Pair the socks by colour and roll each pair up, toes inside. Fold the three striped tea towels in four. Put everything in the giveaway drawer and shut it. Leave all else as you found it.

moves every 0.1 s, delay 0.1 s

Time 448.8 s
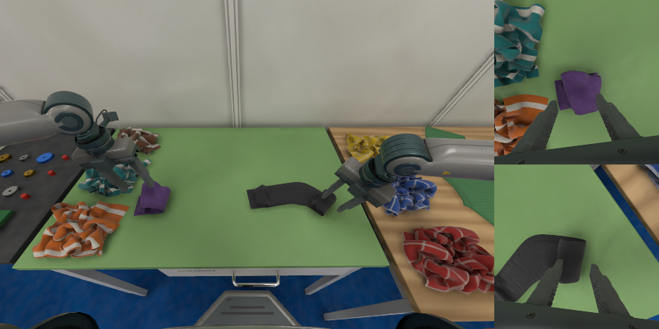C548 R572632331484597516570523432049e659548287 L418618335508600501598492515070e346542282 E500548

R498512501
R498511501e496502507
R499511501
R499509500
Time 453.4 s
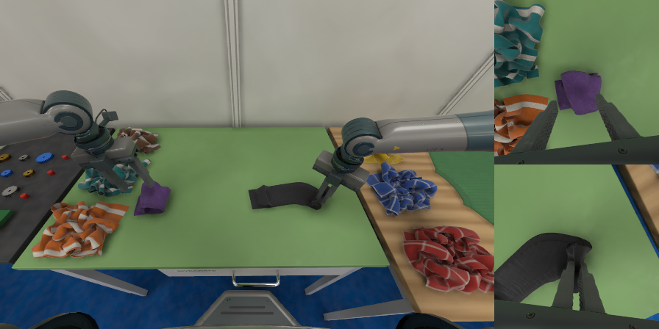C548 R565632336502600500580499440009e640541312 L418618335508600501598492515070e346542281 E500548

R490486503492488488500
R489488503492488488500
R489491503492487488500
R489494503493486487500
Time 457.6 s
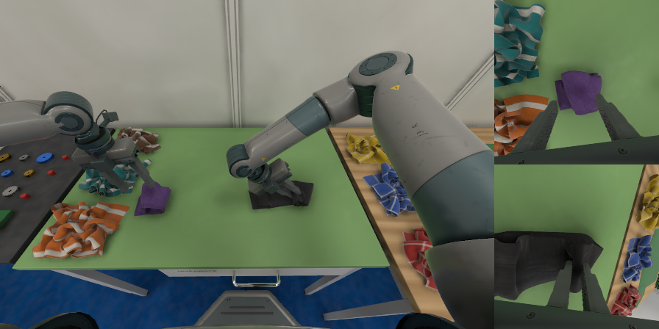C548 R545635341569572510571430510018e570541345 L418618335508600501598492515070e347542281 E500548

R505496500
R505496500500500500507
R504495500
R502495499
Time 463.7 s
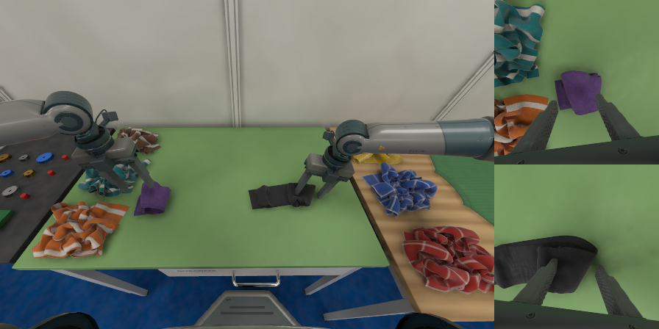C548 R557639344484599502598516488070e643551310 L418618335508600501598492515070e346542282 E500548

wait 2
R500502499
hold
R500502500
R500502500500500500491
R498501500500500501500
R497501500501500503490
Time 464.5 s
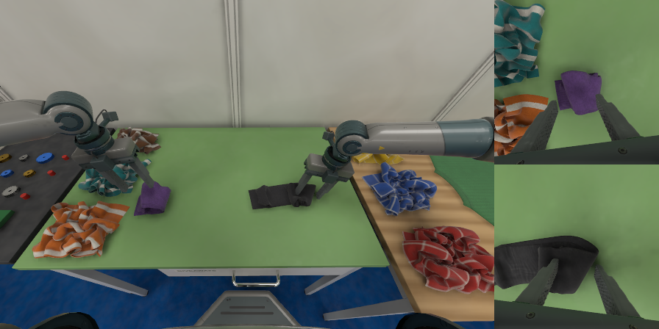C548 R557640344484599502598516488061e643551310 L418618335508600501598492515070e346542282 E500548

R495500500501501504500
R495501500501501505490
R493500500501500506500
R494500500501500507490
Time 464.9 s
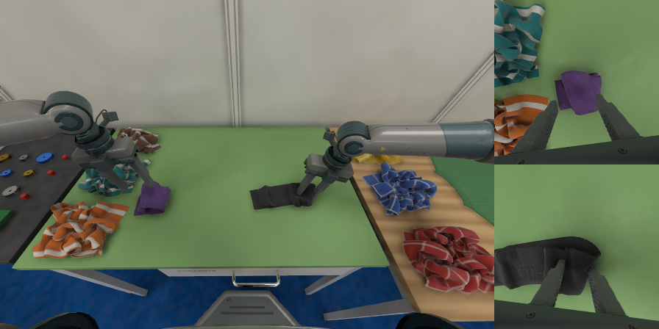C548 R555639344479598503597521488042e645552308 L418618335508600501598492515070e346542282 E500548

R493499500501500508500
R494499500501500507490
R493499500501500505500
R493499500500500503490
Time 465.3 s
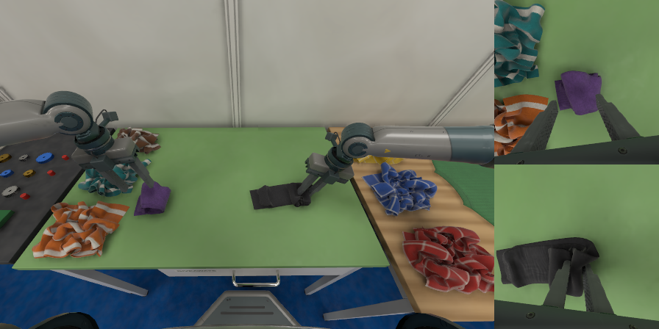C548 R553639344471596504595529488022e647554306 L418618335508600501598492515070e346542282 E500548

R492498500
R493498500500500501493
R495498499500500500493
R497500499500500500495
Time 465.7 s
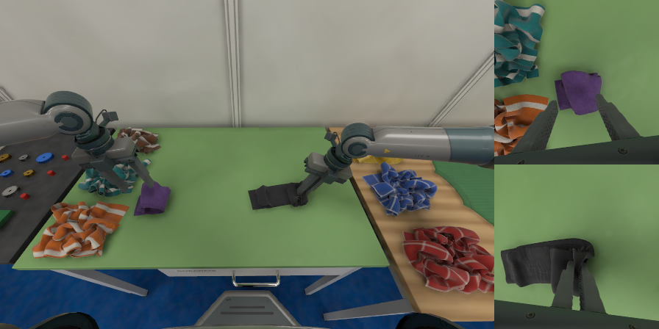C548 R551639345469595504594531488009e646554307 L418618335508600501598492515070e346542281 E500548

R499500499500500500495
hold
hold
R500501499
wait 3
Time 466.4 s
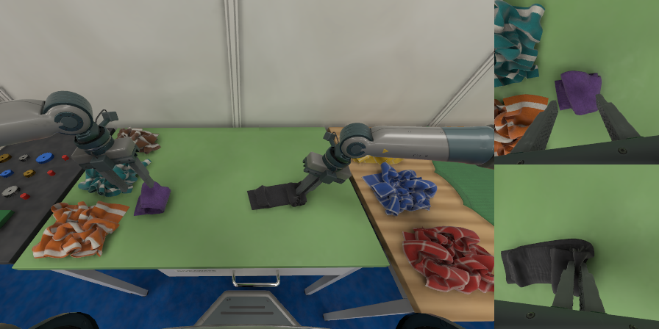C548 R550639345469595504594531488009e646554307 L418618335508600501598492515070e346542282 E500548

R500501499
hold
R499501499
hold
hold
R500501499
hold
hold
hold
R500501499
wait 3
R500501499
hold
hold
R500502499
hold
hold
R500501499
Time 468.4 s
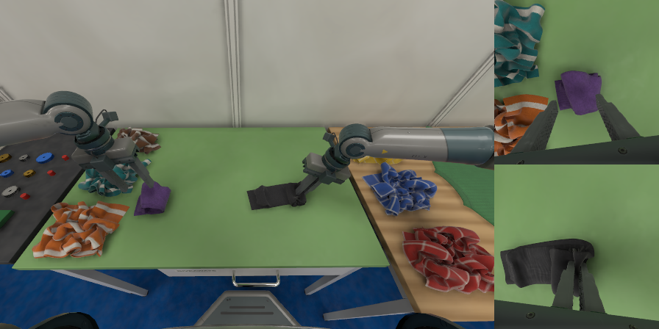C548 R550639345469595504594531488009e645555307 L418618335508600501598492515070e346542282 E500548

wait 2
R500498500500500495500
R501495500499499490500
R500492500499499487500
R498490500499499485500
R497489499499499485500
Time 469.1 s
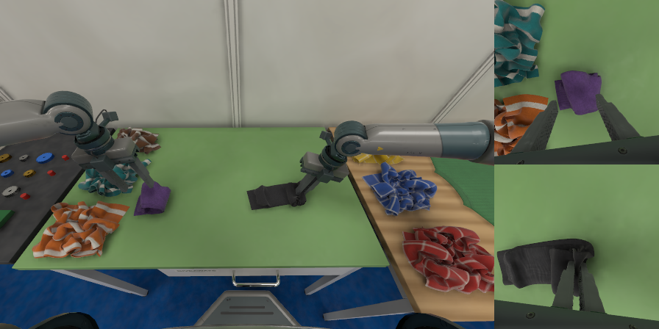C548 R550638345478598503597522488008e640552313 L418618335508600501598492515070e346542282 E500548

R496488499499498485500
R494486498499497484500
R493484498499495482500
R490482498499494481500
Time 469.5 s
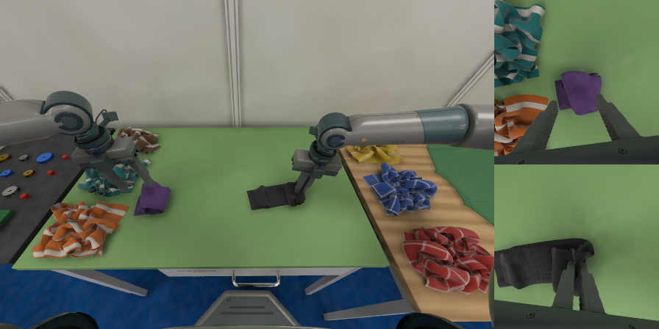C548 R549635344492600501599508490008e633548320 L418618335508600501598492515070e346542281 E500548

R488481498499494481500e447474534
R486483498499493481500
R486485497499493481500
R486490497499493481500
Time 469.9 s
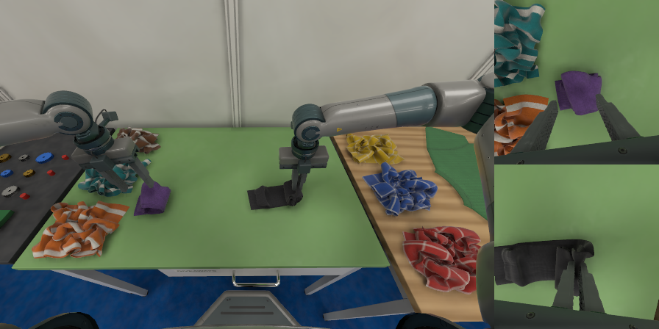C548 R544629344515599501599485498008e613538332 L418618335508600501598492515070e346542281 E500548

R487495498500493482500
R487498498501493483500
R488500498502493484500
R488501497502493485500
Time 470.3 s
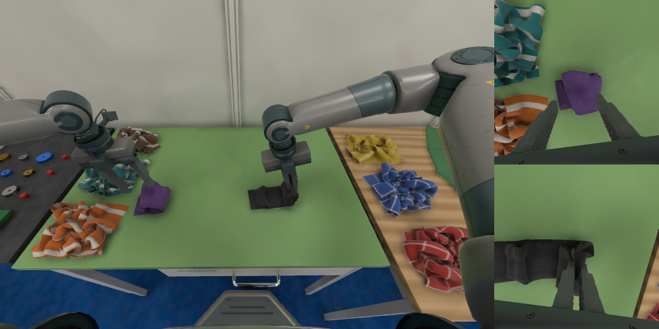C548 R540627343534594502594465505008e595536339 L418618335508600501598492515070e346542281 E500548

R488502498502493485500
R489502498501493485500
R490502498501493485500
R491503498501494487500
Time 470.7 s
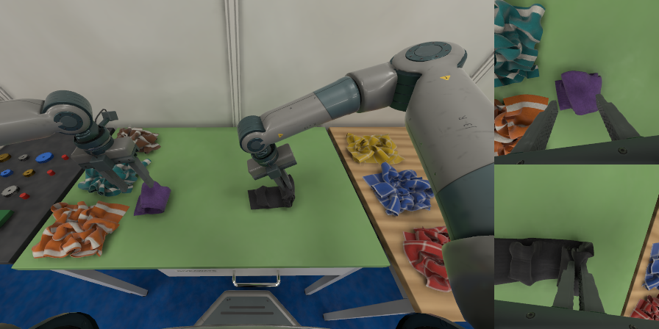C548 R537628343548588507587452510008e583536342 L418618335508600501598492515070e346542281 E500548

R491504498502495490500
R491505498502495492500e465500503
R492506498502495494500e466497501
R492507498501495494500e468496501
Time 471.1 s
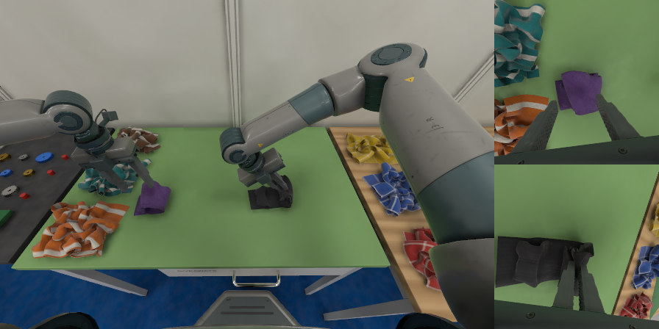C548 R533630343558580512579440515008e568536344 L418618335508600501598492515070e347542281 E500548

R493507498501496494500e469497500
R494507498501496494500e472501500
R495508498502496494500e475505500
R497506499e483506500
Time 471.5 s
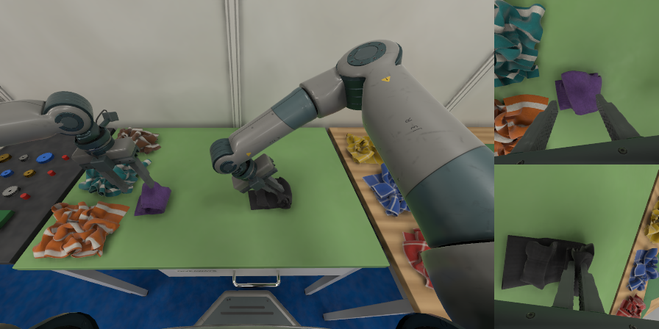C548 R531632342563576515574435518008e559537344 L418618335508600501598492515070e347542281 E500548

Re491503500
hold
hold
hold
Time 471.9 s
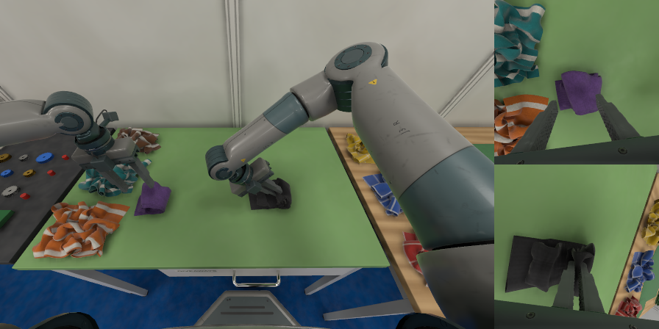C548 R530634342565574518572433519008e556537344 L418618335508600501598492515070e347542281 E500548

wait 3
R497497498500500499500
R494496497500500498500
R491495496500500497500
R490497496500499497500
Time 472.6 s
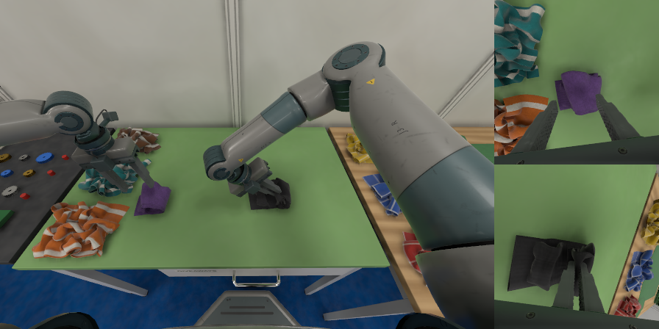C548 R528633342566573518571432519008e554537344 L418618335508600501598492515070e347542281 E500548

R490498496
R491500497
R492502497
R493504497
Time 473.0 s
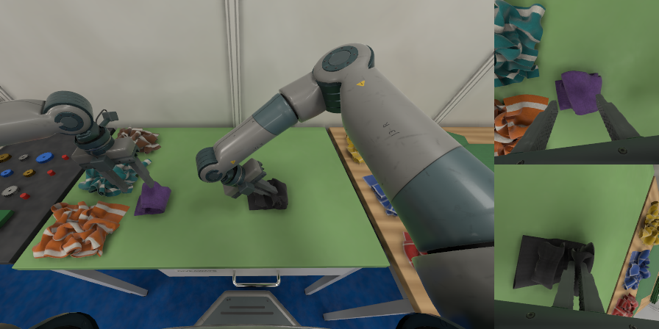C548 R525633341567572518569431519008e550538344 L418618335508600501598492516070e347542281 E500548

R495504497
hold
hold
hold
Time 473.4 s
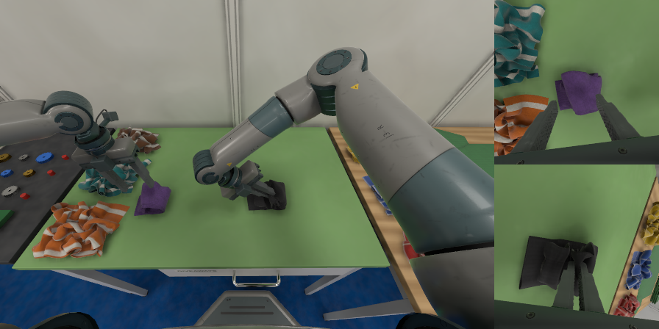C548 R524634340567572518569431519008e548539343 L418618335508600501598492515070e347542282 E500548

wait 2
R503498500500501500510
R505496501500501500514
R506495501
R506495501501500500508
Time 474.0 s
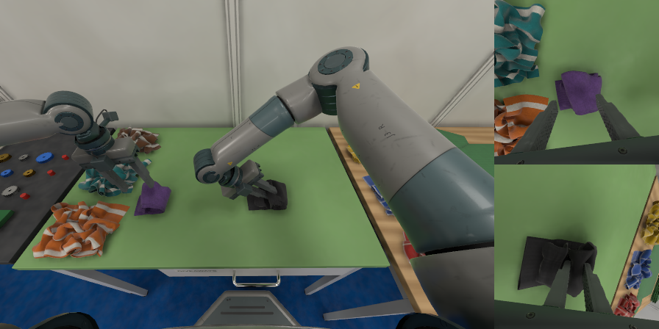C548 R525633341567572517570431519022e549538344 L418618335508600501598491515070e347542281 E500548

R505496500
R503496500
R500496499500500501500
R496495498499500502500
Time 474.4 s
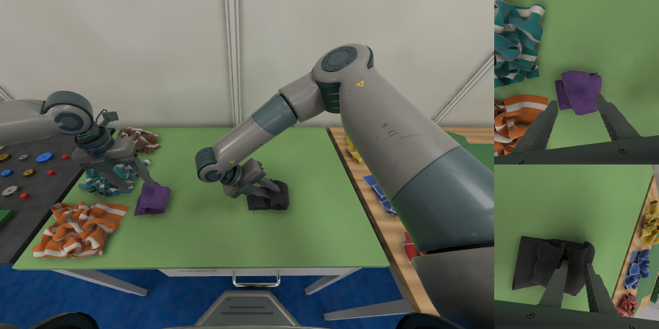C548 R525632341567572518570431518030e550537344 L418618335508600501598492515070e347542281 E500548

R492495497499500503500
R489495496499500504500
R486495495499500504500
R485495495499500504500
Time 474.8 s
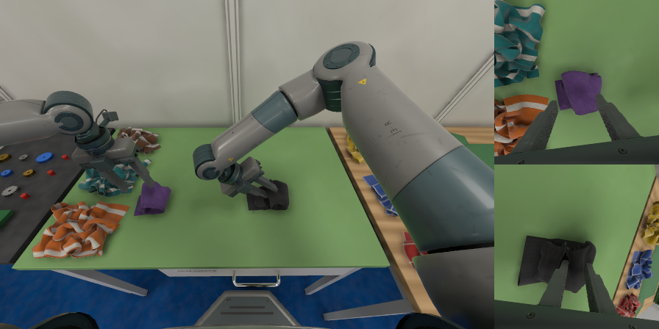C548 R522631340564575517572433519030e550536343 L418618335508600501598492515070e347542281 E500548

R487495496499500504500
R490494496499500505507
R493494497498501509500
R496494498497501514507
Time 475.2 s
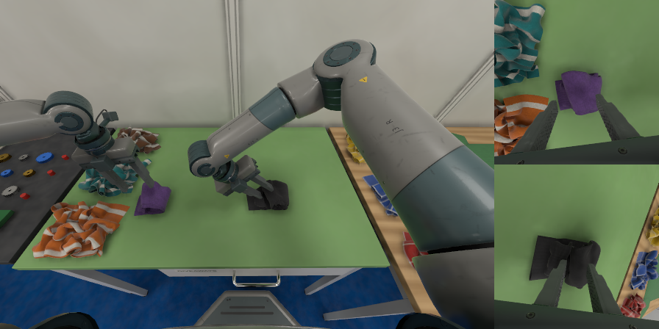C548 R518629339560578516576438520037e551535343 L418618335508600501598491515070e347542282 E500548

R498494498495500518500
R500493499495500520507
R502492499495500521500
R503490500495500521507
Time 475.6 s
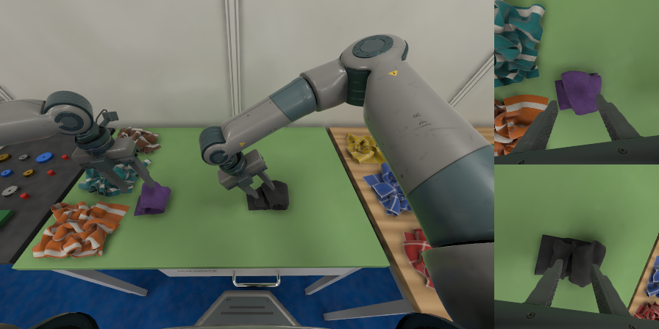C548 R518628339546588512585453522051e561534344 L418618335508600501598491515070e347542282 E500548

R505489500495500521500
R507488501495500521507
R509487501494500521500e566501487
R511487501495500520500
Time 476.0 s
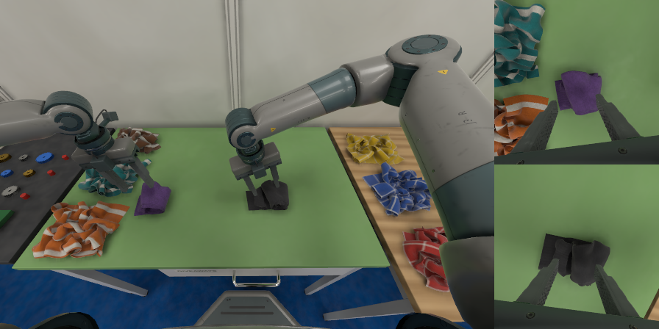C548 R519624340521598506594478525065e586533341 L418618335509600501598491515070e347542281 E500548

R508489501496500514500
R505494500498500508500
R502497500
hold
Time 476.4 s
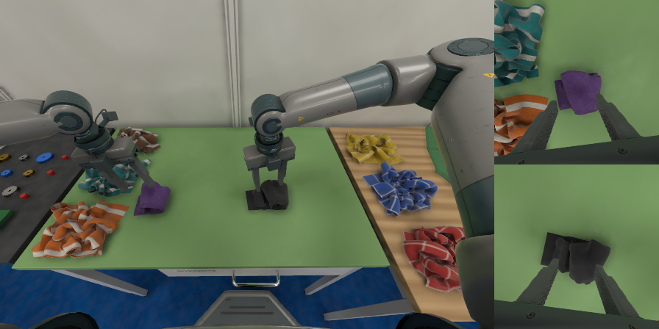C548 R521621340509600502596491525065e597533338 L418618335508600501598492515070e346542281 E500548

hold
hold
R508503499499504504500
R515506500499507509500
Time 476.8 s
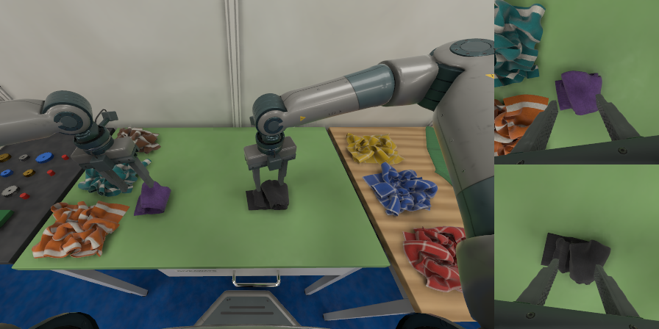C548 R521621340508600502597492525065e598534338 L418618335508600501598491515070e346542281 E500548

R521509501499509513500
R523510502499510514500
R523510502498511514500
R522510502498511514500
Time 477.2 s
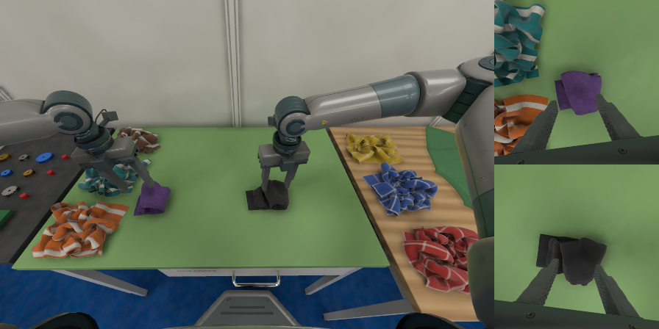C548 R527624341496600500599504516065e610538334 L418618335508600501598492515070e346542281 E500548

R523509502498511514500
R522509502499510514500
R517506501499508510500
hold
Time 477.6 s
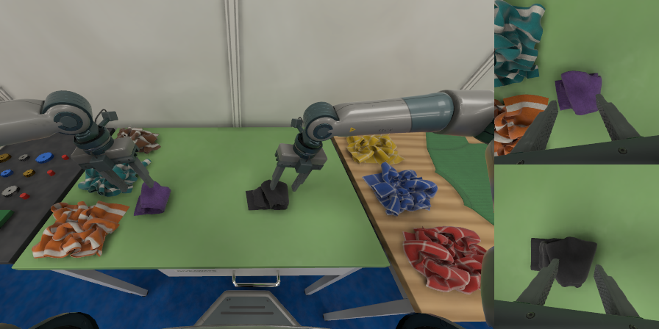C548 R534628342479598500598521503065e629546323 L418618335508600501598491515070e346542281 E500548

hold
hold
hold
hold
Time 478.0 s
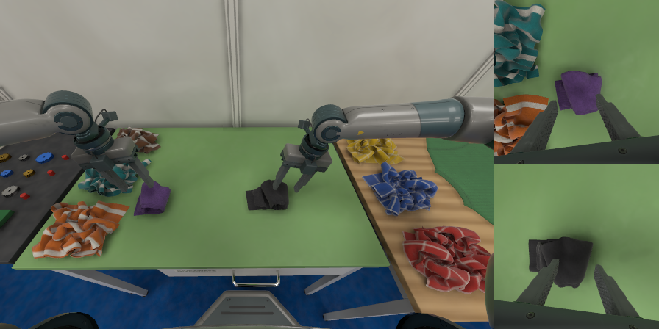C548 R535628342478597499597522501065e631547321 L418618335508600501598492515070e346542281 E500548

R501503499
R501507499
R500510499
R500510499
R500510500
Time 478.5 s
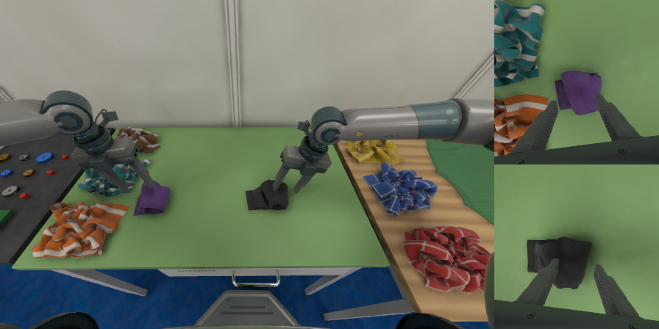C548 R535630342478597499597522501065e631549321 L418618335508600501598492515070e346542281 E500548

R500510499
R500509499501499500500
R500509499e498502502
R501508499
